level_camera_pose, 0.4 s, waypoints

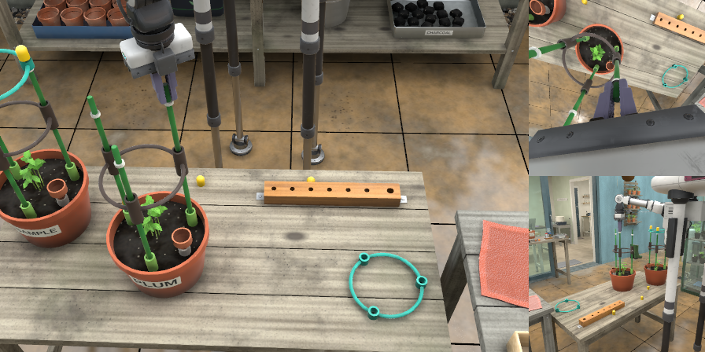R -195 700 796, 0 100 0, 89 0 46, 10. Base. Camera 1218, -2 76 65, 100 3 0
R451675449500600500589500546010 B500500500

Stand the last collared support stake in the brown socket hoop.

R451682449500600500589500546000
